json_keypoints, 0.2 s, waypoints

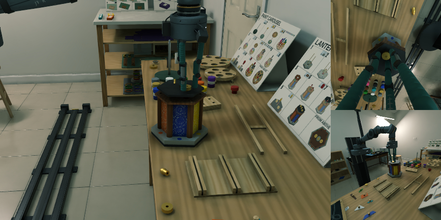R 720 134 1011, 1 0 -100, -53 -85 -1, 32. Base. Camera 569 -766 1360, 9 90 -43, 100 -10 0
{"arm": {"points": [718.6, 133.6, 1130.8, 733.8, 155.7, 1011.0, 706.1, 112.0, 1010.6]}, "base": [0.0, 0.0, 0.000]}

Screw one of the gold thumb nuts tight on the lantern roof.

{"arm": {"points": [718.7, 133.7, 1130.7, 734.2, 148.3, 1010.9, 706.0, 118.9, 1010.5]}, "base": [0.0, 0.1, 0.000]}
